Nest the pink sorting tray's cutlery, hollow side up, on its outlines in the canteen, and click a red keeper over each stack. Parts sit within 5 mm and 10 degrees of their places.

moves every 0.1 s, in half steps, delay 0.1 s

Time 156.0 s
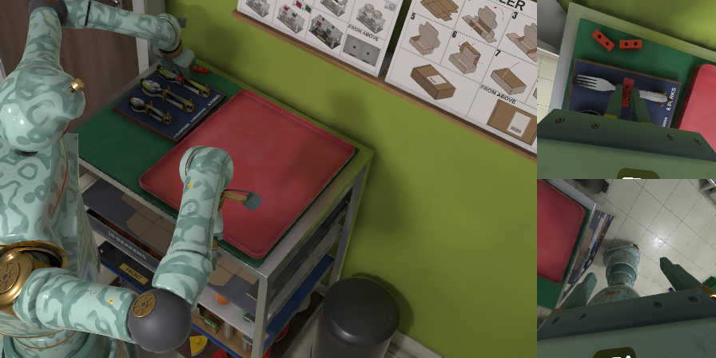C549 R491776440500600500519500402110e479725368 L463829626521593531585499447015e382759596

hold
hold
L498498500
L498498500500500500513
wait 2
L500500498
L500494500
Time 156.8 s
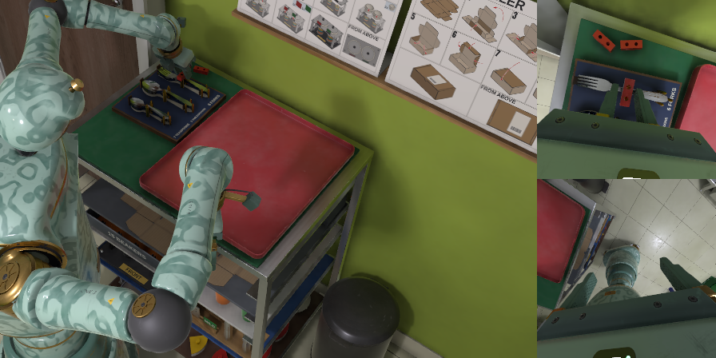C549 R491776440501600500519500402110e479725368 L462829626521593531585499447028e382759596

L499476504498494500500
L497460517496482503500
L496466547494456503500
L495480576492430503500
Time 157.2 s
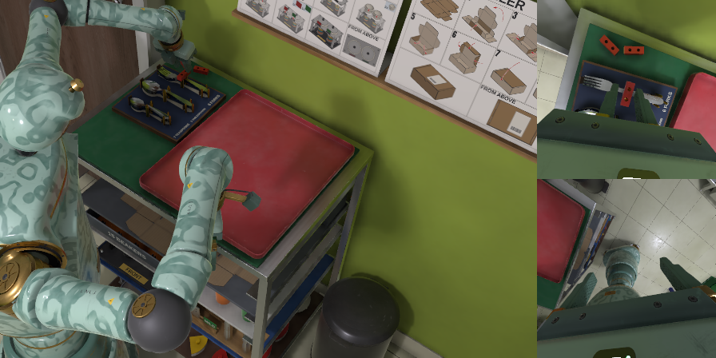C549 R491776440501600500519500402110e479725368 L462823629517593532590499457028e383759596

L494498584494416503500
L493514578501414504500
L493538562507418505500
L492556546511426504500
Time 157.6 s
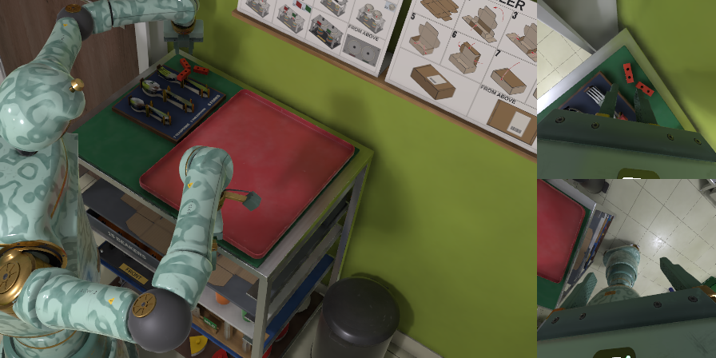C549 R491776440501600500519500402110e479725368 L461824647494595532599500517028e397767597

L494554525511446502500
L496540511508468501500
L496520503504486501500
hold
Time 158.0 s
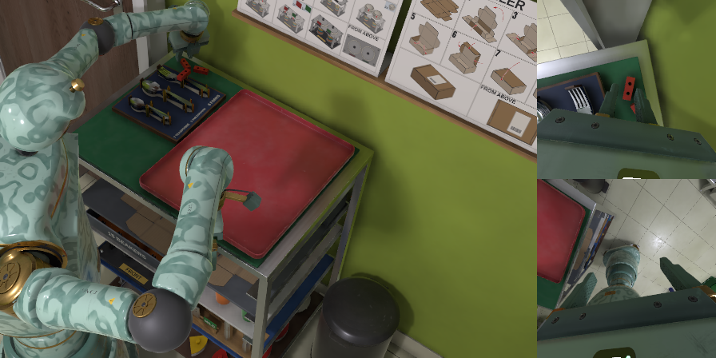C549 R491776440501600500519500402110e479725368 L460835653481593532586500550028e410775595

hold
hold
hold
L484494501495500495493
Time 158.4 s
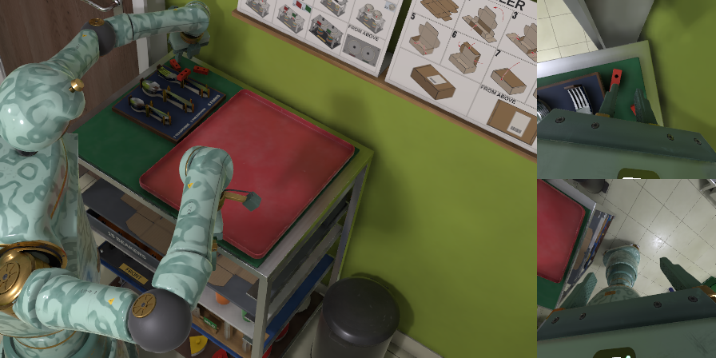C549 R491776440501600500519500402110e479725368 L460835652481593532586500551028e411775594

L470490501488500492500
L468498502486500490500
L474510501486500492500
L486508500
